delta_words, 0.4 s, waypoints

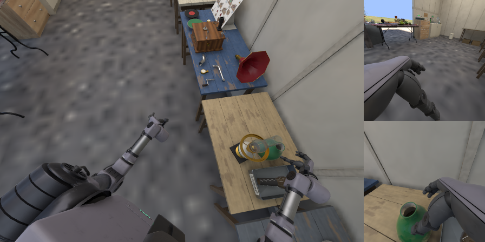R 625 720 87, -14 75 64, 98 0 21, 84, tips 15 -2 125, 25 96 126, 5 96 125, -11 40 66, -27 38 59. L -163 820 373, 25 77 59, 91 3 -42, 96, tips 15 12 123, 26 -105 124, 5 -106 125, -16 -106 122, -40 -102 103. Base. Camera 1597, 0 92 39, 100 0 0

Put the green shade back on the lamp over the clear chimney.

R right 9 down 10 near 2 cw 1t500500500i500499500m500499500r500500500l500500500 L right 0 B500500500
